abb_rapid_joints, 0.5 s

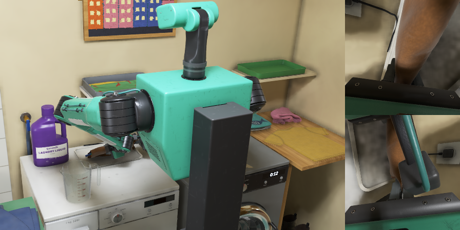R joints 51 32 -84 92 -3 -49 -12, 696 -95 82, 82 19 -54, 52 14 84, 4. L joints 75 9 -124 75 13 -64 35, 729 40 48, 84 9 -53, -52 -13 -85, 26. Torso joints 802. Base. Camera -1005 691 991, 80 -47 -38, -49 -87 5
T_ROB_R: MoveAbsJ [50.6,31.9,-83.9,92.3,-3.0,-49.0,-11.9], vmax, fine, tool0;
T_ROB_R: g_MoveTo 4.1;
T_ROB_L: MoveAbsJ [74.5,8.5,-124.3,75.0,13.0,-63.6,35.4], vmax, fine, tool0;
T_ROB_L: g_MoveTo 26.2;
Set_torso [802.1];
Set_base [0.0,0.0,0.0];

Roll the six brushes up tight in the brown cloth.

T_ROB_R: MoveAbsJ [50.7,32.2,-83.8,92.7,-2.4,-48.9,-12.0], vmax, fine, tool0;
T_ROB_R: g_MoveTo 5.1;
T_ROB_L: MoveAbsJ [74.8,8.5,-124.3,75.3,13.7,-63.8,34.7], vmax, fine, tool0;
T_ROB_L: g_MoveTo 24.2;
